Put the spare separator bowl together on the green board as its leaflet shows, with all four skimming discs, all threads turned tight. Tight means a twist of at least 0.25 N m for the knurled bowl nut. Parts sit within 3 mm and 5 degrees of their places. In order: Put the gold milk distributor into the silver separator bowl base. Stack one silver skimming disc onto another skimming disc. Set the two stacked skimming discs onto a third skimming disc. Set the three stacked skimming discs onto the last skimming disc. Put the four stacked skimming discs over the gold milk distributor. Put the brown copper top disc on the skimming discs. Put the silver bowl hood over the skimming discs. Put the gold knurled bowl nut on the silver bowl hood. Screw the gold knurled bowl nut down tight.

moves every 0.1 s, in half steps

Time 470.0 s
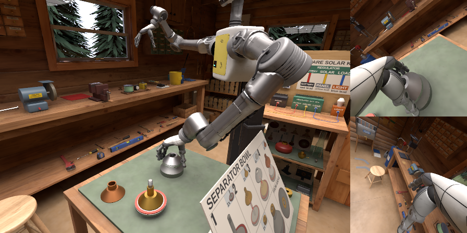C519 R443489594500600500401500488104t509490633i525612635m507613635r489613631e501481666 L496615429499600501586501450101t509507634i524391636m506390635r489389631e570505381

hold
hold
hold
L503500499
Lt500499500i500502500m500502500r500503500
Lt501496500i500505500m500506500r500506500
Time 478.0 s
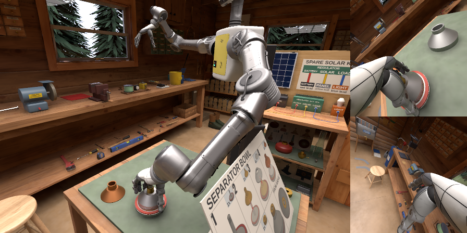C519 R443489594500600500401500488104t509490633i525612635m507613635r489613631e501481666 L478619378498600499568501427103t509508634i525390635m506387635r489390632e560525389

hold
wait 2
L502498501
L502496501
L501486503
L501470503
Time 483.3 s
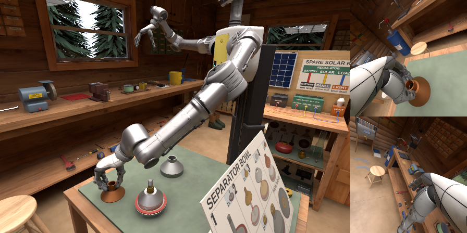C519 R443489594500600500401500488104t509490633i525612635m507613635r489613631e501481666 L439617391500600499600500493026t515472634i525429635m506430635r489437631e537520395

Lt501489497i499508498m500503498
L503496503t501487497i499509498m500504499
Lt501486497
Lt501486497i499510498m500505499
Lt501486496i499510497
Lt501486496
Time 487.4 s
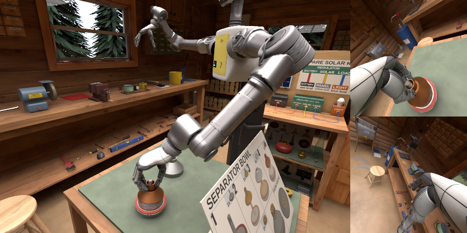C519 R443489594500600500401500488104t509490633i525612635m507613635r489613631e501481666 L477604377498600501600502508023t515469634i526430636m507430635r489435631e569498380

L504510501t500480494
L502508501t500480494
L501504503t500490497i499507498m500503499
L501500503t500499500i500500501m500501500
Lt500501500i500499500m500499500r500499500
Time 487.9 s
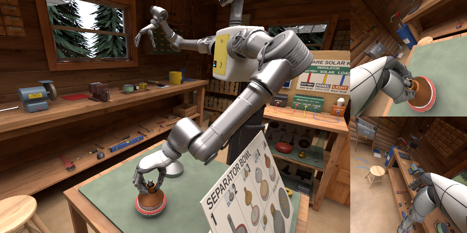C519 R443489594500600500401500488104t509490633i525612635m507613635r489613631e501481666 L478607377498600501600502508024t515470634i526430636m507430635r489435631e569501381

hold
Lt500500499i500499500m500499500r500498500
Lt500501500i500499500m500499500r500498500
L502498501t499504500i500495500m500495500r500494500
Lt499508500i499492499m500492500r500488500
Lt499506500m500493500r500489500
Lr500493500
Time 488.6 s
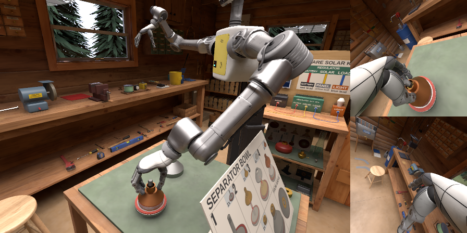C519 R443489594500600500401500488104t509490633i525612635m507613635r489613631e501481666 L477607377498600501600502508041t514478634i526421635m507421636r489422631e569501381

hold
hold
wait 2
L502486501
L502472501r500499500
L501456503
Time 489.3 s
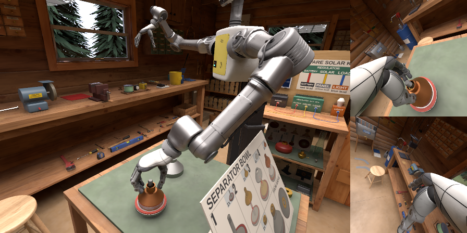C519 R443489594500600500401500488104t509490633i525612635m507613635r489613631e501481666 L477604377498600500600502508043t514479634i525420635m507420636r489420631e569498380

L504450508t500501500i499499500m500499500r500498500
L506458525500502500500t499504500i499495500m500495500r500495500
L514478547501504498500
L520496572501506498500i500497500
L527506589500506500500
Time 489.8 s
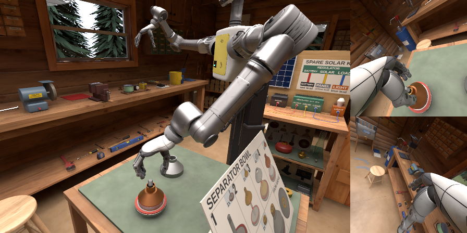C519 R443489594500600500401500488104t509490633i525612635m507613635r489613631e501481666 L480597386499600500600501506051t513483634i524415635m507415636r489415631e567486380

L534512600500506500500t500501500
L540514600501504498500
L544514601
L545514599499498497500e461500508
L541512592499496497500e464508507
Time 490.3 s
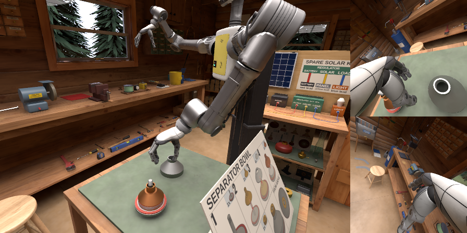C519 R443489594500600500401500488104t509490633i525612635m507613635r489613631e501481666 L489600412499600500600501504052t513483634i525415635m507415636r489414631e558481382

L535510585501496498500e473522506
L528508568501496498500e480524504
L519504549
L511502525500498500500
hold
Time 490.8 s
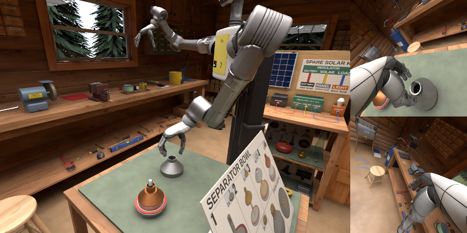C519 R443490594500600500401500488104t509490633i525612635m507613635r489613631e501481666 L495602428500600500600500507052t513483634i525415635m507415636r489414631e554486382

L502498501
hold
L502500501
L499510502
L497520501
L497526501
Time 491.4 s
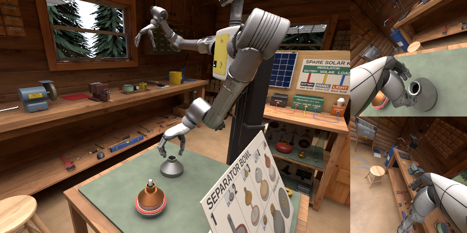C519 R443489594500600500401500488104t509490633i525612635m507613635r489613631e501481666 L495605428500600500600500507052t513483634i525415635m507415636r489414631e553488383

L499528502
L502522501
L504518501t500498500i500501500m500502500r500501500
L502512501t501495500i500505500m500506500r500505500
L502506501t501495500
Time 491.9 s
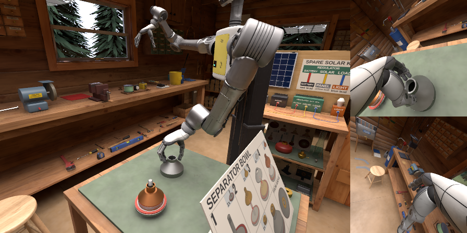C519 R443489594500600500401500488104t509490633i525612635m507613635r489613631e501481666 L495611428500600500600500507048t513482634i525417635m507418636r489416631e551493383

Lt501495500i500504500m500506500r500505500
Lt501496500i500504500m500506500r500504500
Lt501496500i500504500m500506500r500504500
Lt500501500i500504500m500503500r500504500
Li500504500m500500499r500504500
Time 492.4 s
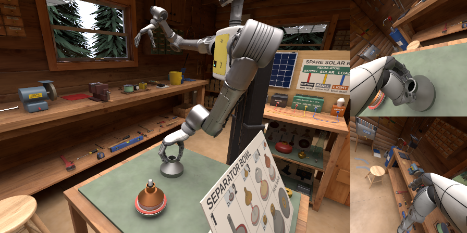C519 R443489594500600500401500488104t509490633i525612635m507613635r489613631e501481666 L495611428500600500600500507038t514478634i525423635m507424636r489424631e551493383

Lt501494499i500502500m500503499r500506500
Lt502482496i500506498m500506498
Lt502477495i499509498m500508498
Lt502479495i499509498
L502494501t502480496i499510498
L500488500t501480495m499509497
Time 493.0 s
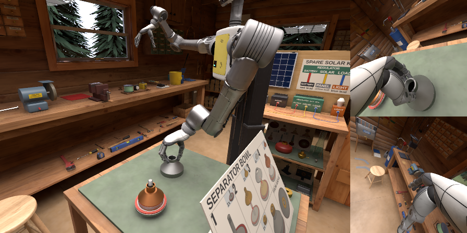C519 R443489594500600500401500488104t509490633i525612635m507613635r489613631e501481666 L495611428500600500600500507035t514475634i525424635m507424636r489429631e551493383

L500478500t502479495i499511497e498482499
L501468498t502477494i498513497m500510497e501472498
L496458486t502474492i498514496m500511496
L491454470t502473492i498515496
L484450448t502473492
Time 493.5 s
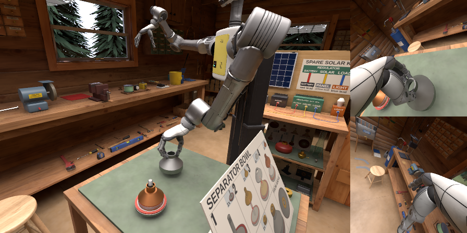C519 R443489594500600500401500488104t509490633i525612635m507613635r489613631e501481666 L494603425500600500600500507034t514474634i525424635m506425636r489429631e554486382

L478444434t502473492
L477438425t502473492
L475436424t502473492
L474436421t502473492e532456500
L474438421t502473492e525458502
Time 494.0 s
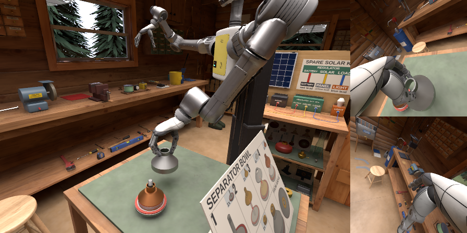C519 R443489594500600500401500488104t509490633i525612635m507613635r489613631e501481666 L487588405500600500600500507034t514474634i525424635m506425636r489429631e565473381

L473446417t502473492e518474502
L472458415t502473492e510486501
L473472417t502473492m500511497
L475482424499498502500t501473492
L482494441t501473492
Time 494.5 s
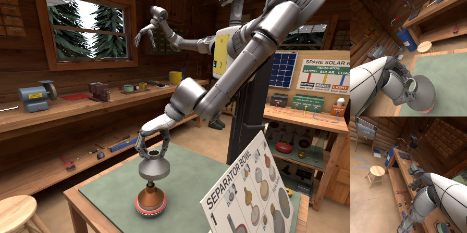C519 R443489594500600500401500488104t509490633i525612635m507613635r489613631e501481666 L479579383500600501600500507034t514474634i525424635m506425636r489429631e569470381

L489498458t501473492
L494498479t501473492
Lt501473492
Lt501473492
Lt501473492
